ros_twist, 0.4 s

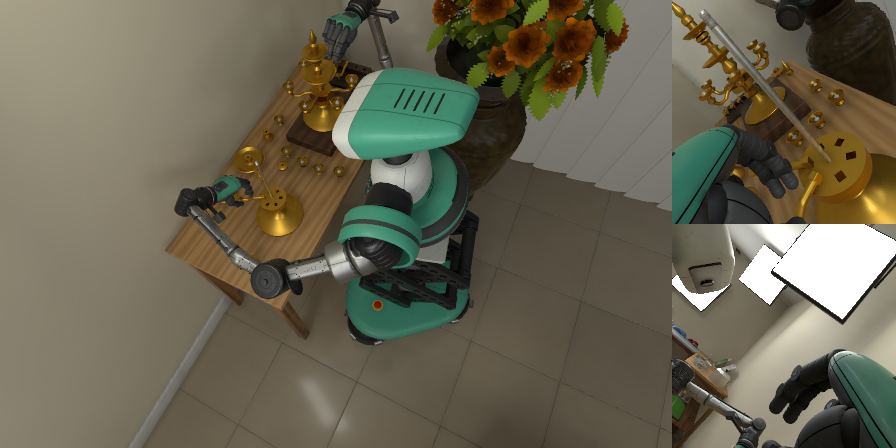R 299 -276 1199, 26 76 -60, 5 61 79, 22, tips 15 29 124, 23 65 125, 6 65 125, -10 40 66, -21 39 60. L 535 71 905, -13 -20 -97, 36 91 -23, 22, tips 15 -28 124, 24 -65 125, 7 -66 125, -10 -40 66, -21 -39 59. Base. Camera -24 602 2022, 20 -41 -89, -96 -27 -9

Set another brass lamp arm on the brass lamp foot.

right_twist: {linear: {x: 0.061, y: -0.227, z: -0.021}, angular: {x: 0.27, y: -0.34, z: -0.74}}
right_gripper: {position: 0.023}
right_thumb: {thumb_x: 0.000, thumb_y: 0.000, thumb_z: 0.000}
right_index: {index_x: 0.000, index_y: 0.000, index_z: 0.000}
right_middle: {middle_x: 0.000, middle_y: 0.000, middle_z: 0.000}
right_ring: {ring_x: 0.000, ring_y: 0.000, ring_z: 0.000}
right_little: {little_x: 0.000, little_y: 0.000, little_z: 0.000}
left_twist: {linear: {x: -0.049, y: 0.207, z: -0.075}, angular: {x: -0.19, y: 0.19, z: 0.84}}
left_gripper: {position: 0.022}
left_thumb: {thumb_x: 0.000, thumb_y: 0.000, thumb_z: 0.000}
left_index: {index_x: 0.000, index_y: 0.000, index_z: 0.000}
left_middle: {middle_x: 0.000, middle_y: 0.000, middle_z: 0.000}
left_ring: {ring_x: 0.000, ring_y: 0.000, ring_z: 0.000}
left_little: {little_x: 0.000, little_y: 0.000, little_z: 0.000}
cmd_vel: {linear: {x: 0.000, y: 0.000}, angular: {z: 0.000}}
